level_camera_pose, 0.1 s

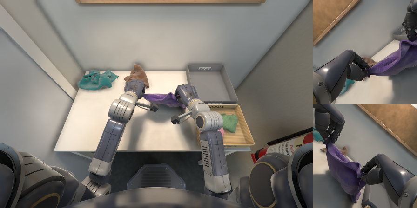R 106 513 367, -14 86 49, -23 -51 83, 5, tips 16 36 125, 21 55 127, 4 58 126, -13 49 122, -27 49 110. L -73 509 385, 6 91 40, -12 41 -91, 0, tips 15 -36 125, 22 -52 126, 4 -52 126, -13 -47 122, -27 -49 110. Base. Head 0 58. Camera 1509, 0 85 53, 100 0 0
R526628342486586549477449583005t500500500i500500500m500500500r500500500l500500500 L482627346506591540488541409000t500500500i500500500m500500500r500500500l500500500 B500500500 E500500

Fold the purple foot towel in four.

R525622344489585551480448583000t501520493i499485494m500494497r500499500l500501500 L479622347505590543490544411000t502480493i497514494m501506496
